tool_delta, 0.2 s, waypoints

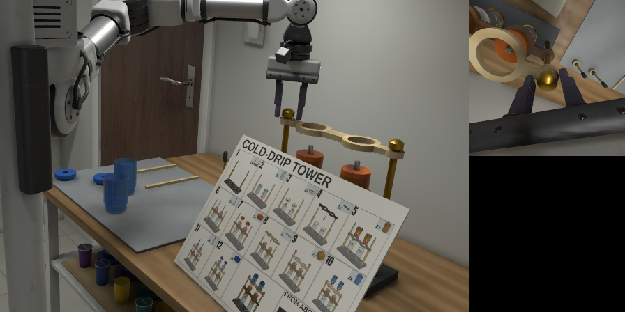R 141 247 1133, 0 100 0, -98 0 19, 37. Base. Camera 548, 2 30 95, 100 -8 0

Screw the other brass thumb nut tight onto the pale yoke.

R501500499500500463482 B500500500
